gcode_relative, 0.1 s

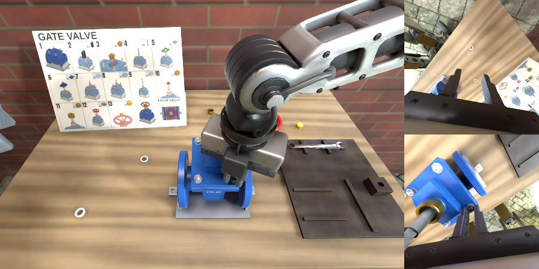R 293 -58 159, 0 0 -100, -40 -92 0, 12. L 301 284 274, 0 0 -100, 87 50 0, 43. Base. Head 0 49. Camera 118 0 475, 66 0 -75, 0 -100 0

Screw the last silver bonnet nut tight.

T1 G91 G1 X0.4 Y-0.5 Z-0.1 A0.0 B0.0 C11.7 S27.0
